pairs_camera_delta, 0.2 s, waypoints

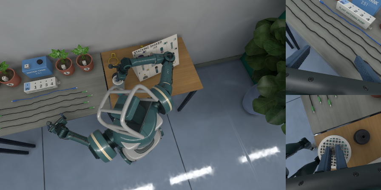R -188 -118 1257, -39 40 83, -15 -92 37, 12. L -664 192 1286, -64 -28 72, 65 -70 30, 110. Base. Camera 2194, 3 -38 -93

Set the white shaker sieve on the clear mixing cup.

R: position x=+0 y=+5 z=+13 rotation rx=-0.1 ry=-0.2 rz=+0.3 grip=-5 | L: position x=+1 y=+0 z=+1 | base forward=+0 left=+0 turn_left=+0.0
